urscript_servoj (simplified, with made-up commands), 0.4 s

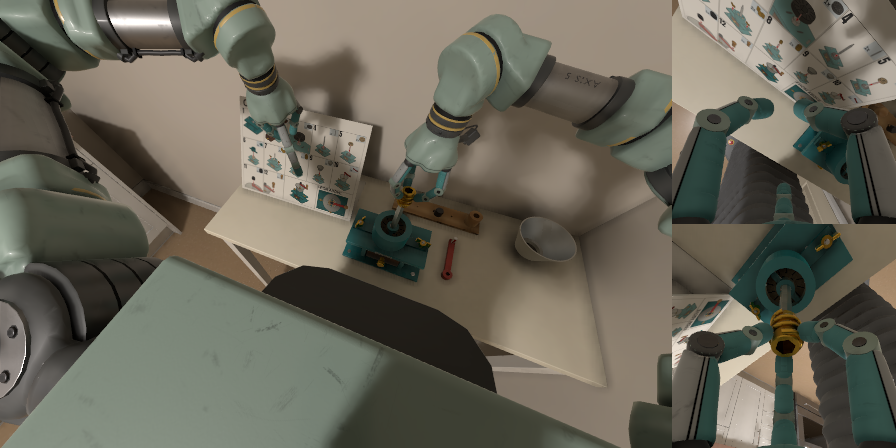R joints 95 17 -85 101 -116 111 33, 440 0 268, -7 8 -99, -96 -28 4, 27, tips 0 -20 146, 19 12 146, -19 11 146. L joints 118 60 -109 123 -124 98 13, 471 304 300, 32 6 -95, 90 -35 28, 78, tips 0 19 146, 17 -10 147, -90 -52 134. Torso joints 477. Base. Camera 91 28 638, 49 20 -85, 37 -93 0
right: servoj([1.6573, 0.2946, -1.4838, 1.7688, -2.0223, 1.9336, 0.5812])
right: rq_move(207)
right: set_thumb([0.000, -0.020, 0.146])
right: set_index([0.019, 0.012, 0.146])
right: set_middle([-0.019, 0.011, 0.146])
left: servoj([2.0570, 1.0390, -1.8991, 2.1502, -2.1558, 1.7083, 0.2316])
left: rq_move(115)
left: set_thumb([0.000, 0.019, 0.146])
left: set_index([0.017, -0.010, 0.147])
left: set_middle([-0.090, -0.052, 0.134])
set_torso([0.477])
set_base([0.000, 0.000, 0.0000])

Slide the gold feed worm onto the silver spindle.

right: servoj([1.6451, 0.2921, -1.4906, 1.7727, -2.0293, 1.9238, 0.5816])
right: rq_move(234)
right: set_thumb([0.000, -0.001, 0.136])
right: set_index([-0.008, -0.002, 0.129])
right: set_middle([0.007, -0.004, 0.131])
left: rq_move(114)
set_base([0.000, 0.000, -0.0004])
